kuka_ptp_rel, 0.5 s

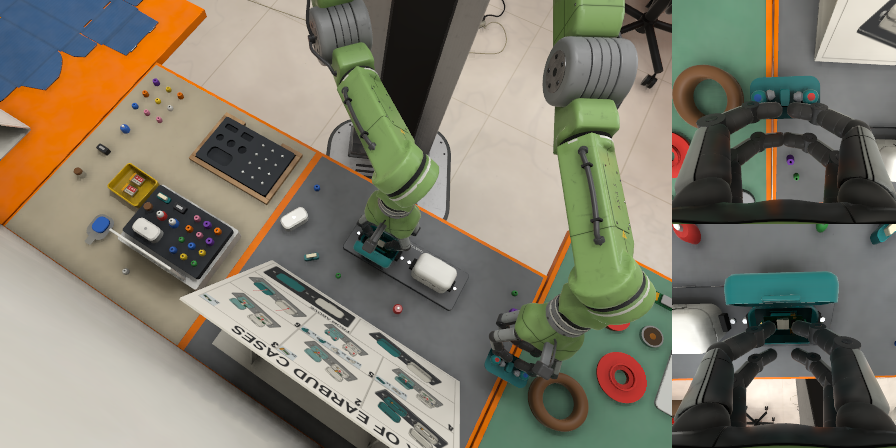R joints -24 -9 41 71 133 130 -88, 448 -36 42, 0 0 -100, -42 -91 0, 17, tips 19 -16 146, 18 17 146, -18 16 146, -18 -17 147. L joints 4 10 53 29 36 -90 86, 651 197 64, 28 -14 -95, -43 -90 0, 4, tips 19 10 131, 18 -10 131, -18 -6 130, -18 6 130. Torso joints 783. Base. Camera 741 -102 853, -35 -4 -94, -11 99 0

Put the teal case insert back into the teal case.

R: PTP_REL {A1 -1.19, A2 -2.68, A3 4.25, A4 1.53, A5 -3.69, A6 5.46, A7 -2.49}
R: GRIP(17.8)
L: PTP_REL {A1 -0.01, A2 0.13, A3 -0.11, A4 -0.07, A5 -0.02, A6 0.04, A7 -0.02}
L: GRIP(0.2)
L: SET_index({index_x 0.0, index_y 1.0, index_z 0.0})
